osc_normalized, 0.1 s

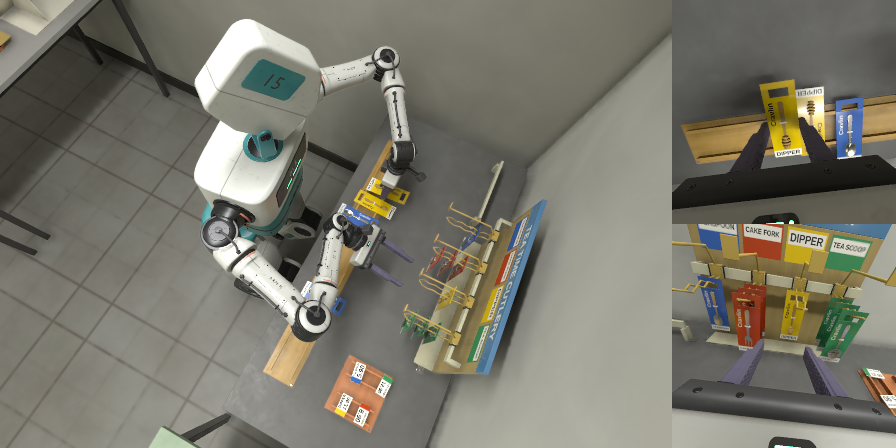R 543 -101 161, 92 -13 -36, -13 -99 0, 73. L 415 202 57, -1 0 -100, -13 -99 0, 55. Base. Camera 385 -461 1311, -7 35 -93, 94 34 5

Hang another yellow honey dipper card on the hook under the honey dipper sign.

[-0.029, -0.144, -0.024, 0.010, 0.066, -0.007, -0.15, 0.063, -0.082, 0.055, -0.015, -0.110, 0.002, 0.18, 0.000, 0.000, 0.000]
